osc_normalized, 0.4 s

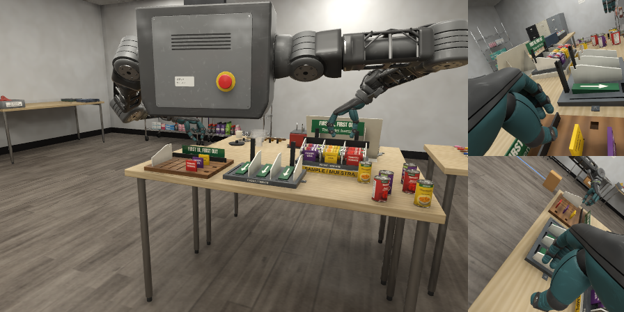R 372 -398 237, 0 0 -100, 14 99 0, 49, tips 15 15 124, 21 79 126, 4 79 125, -13 79 122. L 620 254 150, -12 -40 -91, -39 86 -33, 20, tips 15 -29 124, 23 -65 125, 6 -65 125, -10 -40 67. Base. Camera -834 -244 431, 95 21 -24, 21 -98 0

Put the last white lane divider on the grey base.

[0.000, 0.000, 0.000, 0.000, 0.000, 0.000, -0.01, 0.000, 0.000, 0.000, 0.000, 0.000, 0.000, 0.000, 0.000, 0.000, 0.000, 0.000, 0.000, -0.045, 0.378, -0.046, 0.203, -0.306, -0.252, 0.57, 0.000, 0.000, 0.000, 0.000, 0.000, 0.000, 0.000, 0.000, 0.000, 0.000, 0.000, 0.000, 0.000, 0.000, 0.000]
